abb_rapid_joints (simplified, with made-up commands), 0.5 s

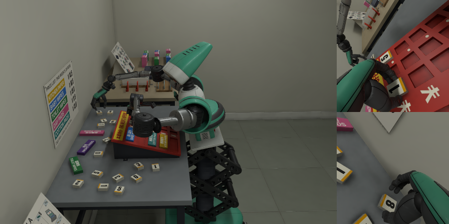R joints 114 54 -113 58 120 -48 -29, 680 -409 58, 1 0 -100, 92 39 1, 47, tips 15 16 124, 23 78 126, 6 78 125, -10 40 66, -22 39 59. L joints 112 40 -91 125 87 -52 -6, 408 -45 115, 27 0 -96, 0 100 0, 31, tips 15 -23 124, 24 -69 126, 6 -70 125, -10 -43 56, -22 -42 51. Torso joints 173. Base. Camera 196 1740 967, 0 -91 -41, -100 1 -2
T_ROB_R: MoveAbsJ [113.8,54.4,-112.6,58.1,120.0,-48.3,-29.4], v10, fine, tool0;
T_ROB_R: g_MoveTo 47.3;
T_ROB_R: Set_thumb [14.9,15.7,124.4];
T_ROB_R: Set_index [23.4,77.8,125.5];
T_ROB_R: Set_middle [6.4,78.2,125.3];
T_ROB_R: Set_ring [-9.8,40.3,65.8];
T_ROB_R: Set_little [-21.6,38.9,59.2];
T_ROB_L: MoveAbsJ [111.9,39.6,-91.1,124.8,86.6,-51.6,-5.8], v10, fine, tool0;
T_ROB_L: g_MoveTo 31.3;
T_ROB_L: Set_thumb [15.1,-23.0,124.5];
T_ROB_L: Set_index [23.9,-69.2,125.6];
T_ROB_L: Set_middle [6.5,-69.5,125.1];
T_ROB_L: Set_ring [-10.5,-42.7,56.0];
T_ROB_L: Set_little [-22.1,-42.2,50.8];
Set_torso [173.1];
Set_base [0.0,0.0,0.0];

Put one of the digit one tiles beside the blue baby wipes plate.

T_ROB_R: MoveAbsJ [108.0,51.2,-109.6,50.0,123.4,-48.0,-35.5], v80, fine, tool0;
T_ROB_R: g_MoveTo 47.0;
T_ROB_R: Set_thumb [15.0,17.2,124.4];
T_ROB_R: Set_index [23.4,76.3,125.5];
T_ROB_R: Set_middle [6.4,76.8,125.2];
T_ROB_R: Set_ring [-9.8,40.0,65.6];
T_ROB_R: Set_little [-21.4,38.9,59.3];
T_ROB_L: MoveAbsJ [111.9,39.9,-90.9,125.0,86.8,-51.7,-5.9], v10, fine, tool0;
T_ROB_L: g_MoveTo 34.3;
T_ROB_L: Set_thumb [15.1,-21.8,124.5];
T_ROB_L: Set_index [23.7,-70.4,125.7];
T_ROB_L: Set_middle [6.5,-70.7,125.3];
T_ROB_L: Set_ring [-10.6,-42.2,56.1];
T_ROB_L: Set_little [-21.7,-42.3,50.9];
